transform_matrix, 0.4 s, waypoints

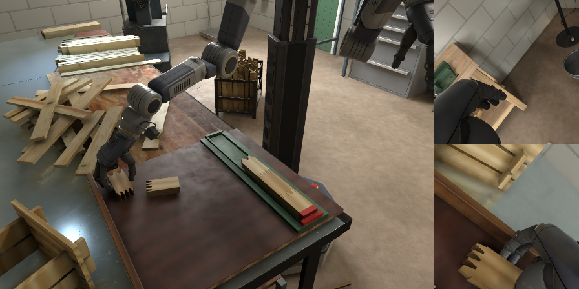R 367 -676 35, 0 0 -100, 36 -93 0, 45, tips 15 16 125, 23 76 125, 6 76 125, -10 40 66, -21 39 59. L 509 12 325, 0 0 -100, -100 0 0, 96, tips 15 12 123, 21 -106 124, 4 -106 125, -13 -107 122, -28 -104 102. Base. Camera 1075 -525 599, -82 14 -56, 19 98 -3
right matrix: 0.932 0.361 -0.001 0.367 0.361 -0.932 -0.002 -0.676 -0.002 0.002 -1.000 0.035; gripper: 0.045; thumb: 0.015 0.016 0.125; index: 0.023 0.076 0.125; middle: 0.006 0.076 0.125; ring: -0.010 0.040 0.066; little: -0.021 0.039 0.059
left matrix: 0.000 -1.000 -0.002 0.509 -1.000 0.000 0.002 0.012 -0.002 0.002 -1.000 0.325; gripper: 0.096; thumb: 0.015 0.012 0.123; index: 0.021 -0.106 0.124; middle: 0.004 -0.106 0.125; ring: -0.013 -0.107 0.122; little: -0.028 -0.104 0.102
base: 0.000 0.000 0.000

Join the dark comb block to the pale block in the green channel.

right matrix: 0.932 0.361 -0.001 0.367 0.361 -0.932 -0.002 -0.676 -0.002 0.001 -1.000 0.035; gripper: 0.027; thumb: 0.016 0.032 0.122; index: 0.023 0.069 0.124; middle: 0.006 0.069 0.124; ring: -0.010 0.040 0.063; little: -0.020 0.040 0.057
left matrix: 0.000 -1.000 -0.001 0.509 -1.000 0.000 0.001 0.012 -0.001 0.001 -1.000 0.324
